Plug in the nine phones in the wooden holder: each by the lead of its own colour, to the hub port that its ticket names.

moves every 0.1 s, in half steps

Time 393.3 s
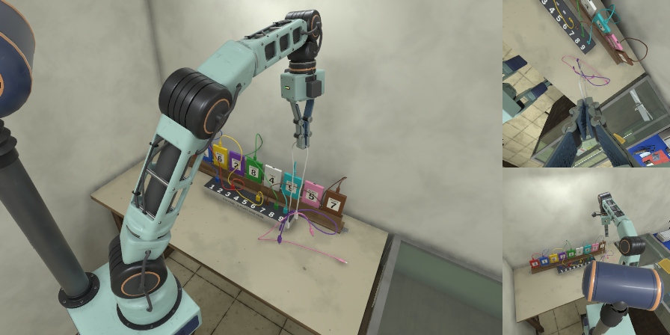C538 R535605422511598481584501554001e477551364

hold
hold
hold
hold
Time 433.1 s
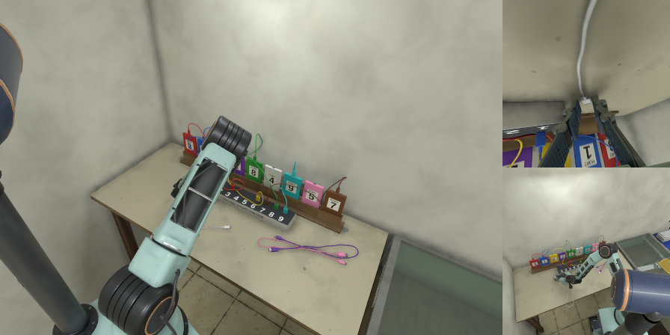C538 R444707478493566575400500491024e486588393

hold
hold
hold
R500500500500500500476
hold
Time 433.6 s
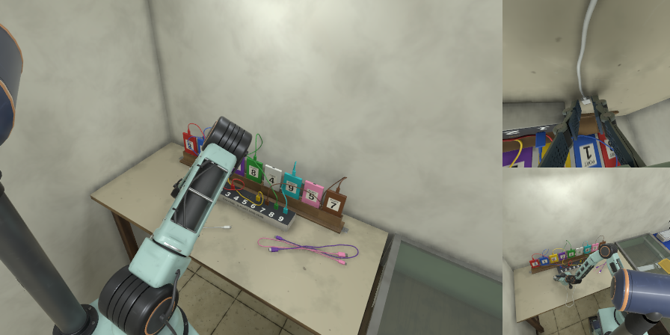C538 R444707478493566575400500491021e486588393

hold
hold
hold
hold
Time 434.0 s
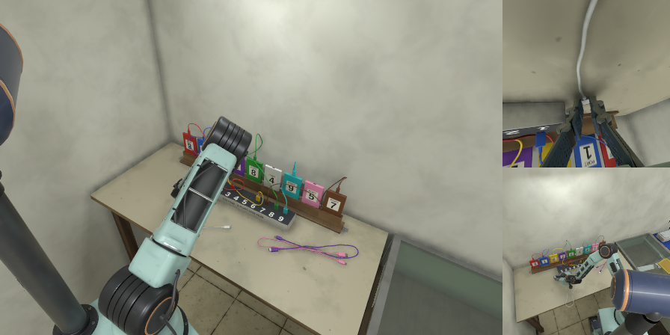C538 R444707478493566575400500491015e486588393

hold
hold
R500480500
R500458500499502498500e496466480
R499448498496512500500
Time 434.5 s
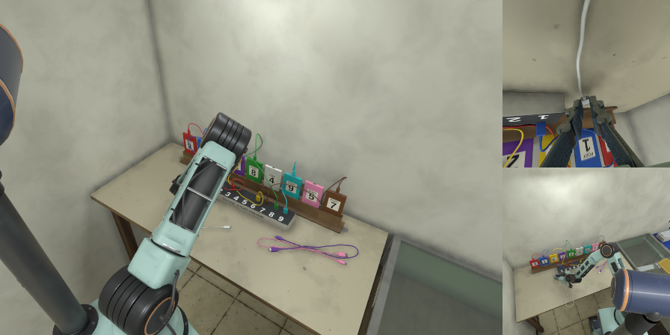C538 R444702478495566575400500493015e486585391

R500450500491522499500
R498458501487528501500
R500462500486534502500
R504468499484536502500
